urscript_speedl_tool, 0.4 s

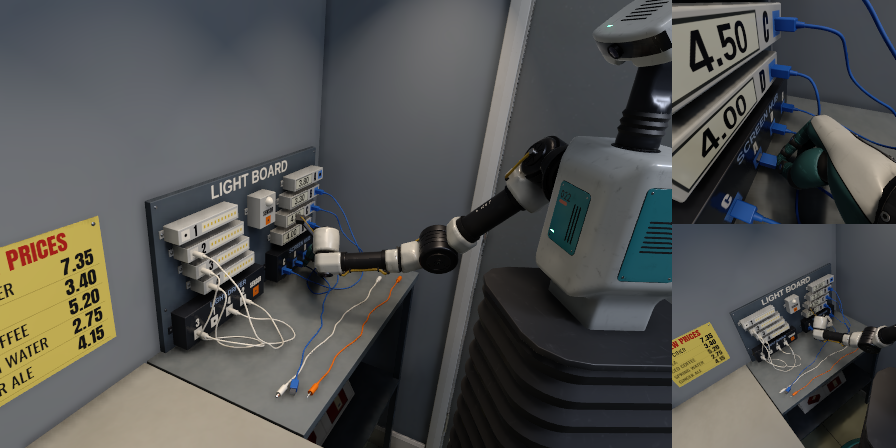R -58 655 1264, -51 82 27, 46 0 89, 0, tips 14 47 122, 16 55 126, 7 44 66, -10 42 59, -21 41 54. Base. Camera 701, 2 38 93, 100 -6 0

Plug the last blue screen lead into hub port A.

speedl(in_tool([0.004, -0.003, 0.003, 0.00, 0.00, 0.00]), a=5)
rq_move(255)
set_thumb([0.000, 0.000, 0.000])
set_index([0.000, 0.000, 0.000])
set_middle([0.000, -0.001, 0.004])
set_ring([0.000, -0.001, 0.003])
set_little([-0.001, -0.003, 0.004])
set_base([0.000, 0.000, 0.000])
